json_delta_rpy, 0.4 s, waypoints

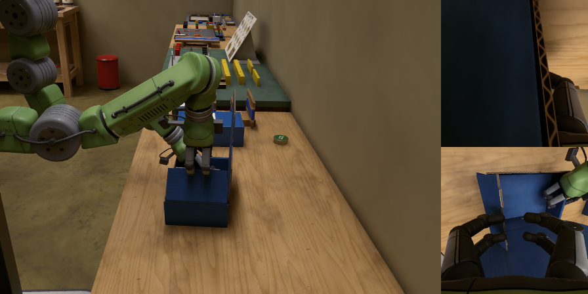R 542 -103 160, 4 29 -96, 10 95 30, 27, tips 18 -22 130, 18 22 130, -18 22 130, -18 -22 131. L 580 93 28, 67 -4 -74, 6 100 0, 5, tips 18 12 129, 18 -9 127, -18 -10 128, -18 12 129. Base. Camera 517 -962 603, 8 90 -42, 100 -7 4

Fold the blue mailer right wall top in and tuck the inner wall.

{"right": {"position": {"x": -0.2, "y": -40.1, "z": -1.4}, "rotation": {"roll": -3.7, "pitch": -5.1, "yaw": -11.5}, "thumb": {"thumb_x": 0.9, "thumb_y": 0.1, "thumb_z": 0.0}, "index": {"index_x": 0.0, "index_y": 0.2, "index_z": 0.1}, "middle": {"middle_x": 0.0, "middle_y": 0.2, "middle_z": 0.1}, "ring": {"ring_x": 0.0, "ring_y": -0.1, "ring_z": -0.3}}, "left": {"position": {"x": -0.2, "y": 0.5, "z": -8.9}, "rotation": {"roll": -0.2, "pitch": -1.6, "yaw": 0.1}, "grip": 0.00, "thumb": {"thumb_x": 0.0, "thumb_y": -5.2, "thumb_z": -2.7}, "index": {"index_x": 0.0, "index_y": 6.0, "index_z": -2.8}, "middle": {"middle_x": 0.0, "middle_y": 7.7, "middle_z": -3.4}, "ring": {"ring_x": 0.0, "ring_y": -9.6, "ring_z": -4.7}}, "base": {"forward": 0.0, "left": 0.1, "turn_left": 0.0}}
